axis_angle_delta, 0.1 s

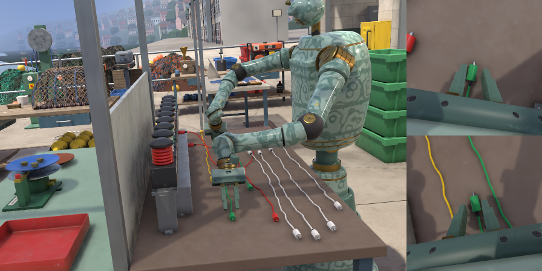R 480 -263 46, -7 -57 -82, -99 12 0, 27. L 504 525 44, 2 56 -83, 100 -2 1, 27. Base. Camera 616 1701 593, -3 -97 -25, -100 5 -7

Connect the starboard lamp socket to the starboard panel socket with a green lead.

right position: -0.1 -0.3 -2.1; rotation: 0.00 0.00 1.00 2.1
left position: -0.1 0.0 -2.0; rotation: -0.13 -0.23 -0.96 0.6
base: 0.0 0.0 0.0
